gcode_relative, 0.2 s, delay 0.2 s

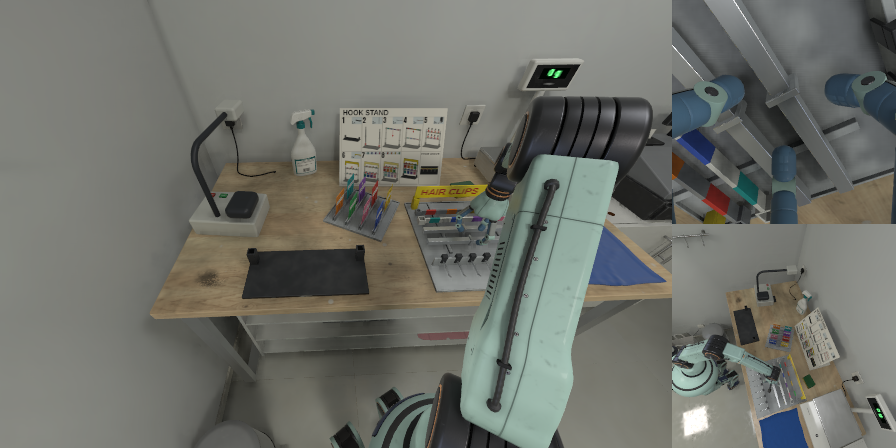R 268 -478 62, 0 0 -100, -2 100 0, 57, tips 0 -36 146, 32 18 146, -31 18 147. Base. Camera 43 167 626, 60 -37 -71, -52 -85 0

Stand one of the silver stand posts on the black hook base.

G91 G1 X0.2 Y-0.5 Z-6.6 A0.0 B0.0 C0.0 S56.7
